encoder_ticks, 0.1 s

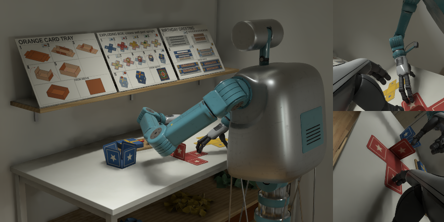R joints 55 54 -80 127 32 -53 20, 397 -136 5, 14 -11 -98, 54 84 -2, 96, tips 15 -28 114, 22 121 114, 4 122 115. L joints 52 28 -48 84 113 -68 -63, 454 20 110, -19 -52 -83, 4 84 -54, 63, tips 15 -11 125, 21 -90 125, 4 -89 125. Torso joints 281. Base. Camera -897 1689 740, 64 -73 -24, -75 -66 1
2671,2657,1137,3491,2418,1443,2277,96,15,-28,114,22,121,114,4,122,115,2643,2363,1499,3004,3332,1274,1328,63,15,-11,125,21,-90,125,4,-89,125,281,0,0,2048

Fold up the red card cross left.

2679,2644,1130,3478,2434,1424,2269,96,16,-28,113,22,121,115,6,123,116,2653,2337,1479,2965,3348,1278,1330,75,15,1,124,21,-90,125,4,-89,125,281,0,0,2048
